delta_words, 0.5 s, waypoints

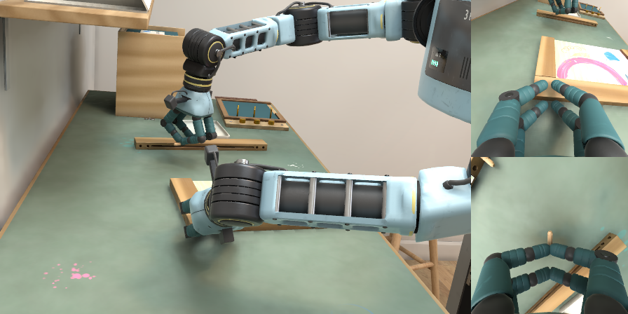R -74 356 1137, -10 99 7, -83 -13 55, 0, tips 19 -5 109, 19 7 110, -19 6 108, -19 -4 108. L -7 367 795, -16 54 83, 95 -14 28, 4, tips 19 10 131, 19 -10 131, -19 -10 131, -19 10 131. Base. Camera 396, 3 31 95, 99 -10 0

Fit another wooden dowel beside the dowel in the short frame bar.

R left 5 down 31 near 84 tipaway 11 ccw 47 tipleft 1t500508493i500486488m500489490r500512490 L down 2 tipaway 0 close 1t500500499i500500500m500495501r500500499 B500500500
